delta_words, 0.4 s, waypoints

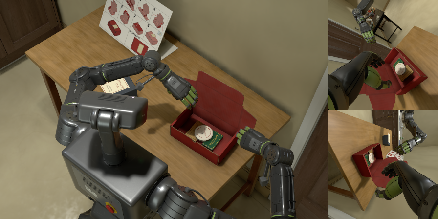R 312 1291 816, 27 75 60, -90 -3 44, 56, tips 15 11 124, 21 82 125, 4 82 125, -12 83 122, -27 85 109. L 61 1279 1002, 31 94 14, -69 12 72, 58, tips 15 -11 125, 21 -84 126, 4 -84 126, -12 -83 122, -28 -85 109. Base. Camera 1497, -1 80 60, 100 1 0

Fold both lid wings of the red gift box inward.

R right 1 down 5 away 26 tipaway 2 ccw 13 tipright 1t500500500i500500500m500500500r500500500 L left 38 down 5 away 37 tipaway 6 cw 13 tipright 7 close 6t500500500i500501499m500501499r500500500l500500500 B500500500
